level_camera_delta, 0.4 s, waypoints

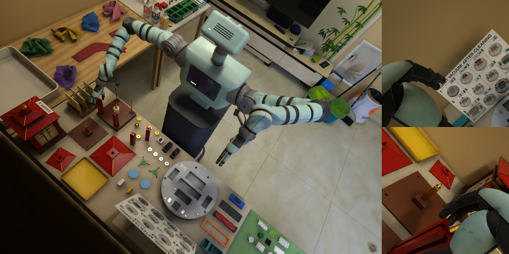R -289 1162 782, 1 100 -2, -53 -1 -85, 48, tips 13 9 104, 20 70 105, 5 69 105. L 310 765 345, 0 100 0, 60 1 80, 81, tips 13 10 103, 18 -89 104, 3 -90 105. Base. Camera 1320, 19 85 50, 98 -22 0

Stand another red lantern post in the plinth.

R510460500500501501501t500500500i499500500m500501500 L500500500501501499500 B500500500
